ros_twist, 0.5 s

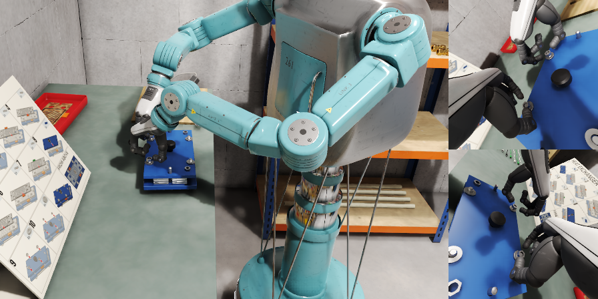R 490 -146 65, 0 -1 -100, 82 57 -1, 11, tips 18 28 106, 18 66 108, 7 43 74. L 532 -28 66, 0 0 -100, -60 80 0, 11, tips 18 -28 107, 18 -66 108, 6 -44 74. Base. Camera 799 901 635, -40 -78 -49, -90 43 5

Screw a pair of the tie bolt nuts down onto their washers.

right_twist: {linear: {x: 0.001, y: -0.001, z: 0.001}, angular: {x: 0.00, y: 0.00, z: 0.11}}
right_gripper: {position: 0.011}
right_thumb: {thumb_x: 0.000, thumb_y: 0.000, thumb_z: 0.000}
right_index: {index_x: 0.000, index_y: 0.000, index_z: 0.000}
right_middle: {middle_x: 0.000, middle_y: 0.000, middle_z: 0.000}
left_twist: {linear: {x: 0.000, y: 0.001, z: -0.001}, angular: {x: -0.01, y: -0.01, z: 0.07}}
left_gripper: {position: 0.011}
left_thumb: {thumb_x: 0.000, thumb_y: 0.000, thumb_z: 0.000}
left_index: {index_x: 0.000, index_y: 0.000, index_z: 0.000}
left_middle: {middle_x: 0.000, middle_y: 0.000, middle_z: 0.000}
cmd_vel: {linear: {x: 0.000, y: 0.000}, angular: {z: 0.000}}
